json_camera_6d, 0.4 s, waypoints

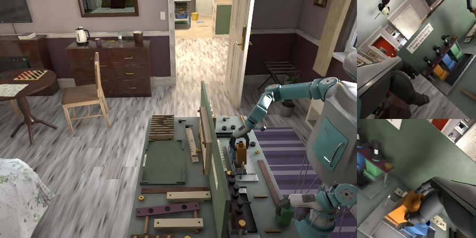R 348 161 1375, 14 89 43, -99 12 7, 47, tips 15 12 125, 21 75 126, 4 74 125. L 422 363 928, -18 80 57, 95 30 -11, 60, tips 15 -9 125, 21 -84 125, 4 -85 125. Base. Camera 1050, -2 -84 -54
{"right": {"position": [0.348, 0.161, 1.375], "rotation": [-0.009, 0.435, -0.900, -0.990, 0.121, 0.069], "gripper": 0.047, "thumb": [0.015, 0.012, 0.125], "index": [0.021, 0.075, 0.126], "middle": [0.004, 0.074, 0.125]}, "left": {"position": [0.422, 0.363, 0.928], "rotation": [0.258, -0.520, 0.814, 0.949, 0.295, -0.112], "gripper": 0.060, "thumb": [0.015, -0.009, 0.125], "index": [0.021, -0.084, 0.125], "middle": [0.004, -0.085, 0.125]}, "base": [0.000, 0.000, 0.000]}

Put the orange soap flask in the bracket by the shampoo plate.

{"right": {"position": [0.344, 0.168, 1.384], "rotation": [-0.007, 0.431, -0.902, -0.990, 0.124, 0.067], "gripper": 0.032, "thumb": [0.016, 0.025, 0.124], "index": [0.021, 0.067, 0.124], "middle": [0.004, 0.069, 0.124]}, "left": {"position": [0.422, 0.363, 0.928], "rotation": [0.258, -0.520, 0.814, 0.949, 0.295, -0.113], "gripper": 0.060, "thumb": [0.015, -0.009, 0.125], "index": [0.021, -0.084, 0.125], "middle": [0.004, -0.085, 0.125]}, "base": [0.000, 0.000, 0.000]}
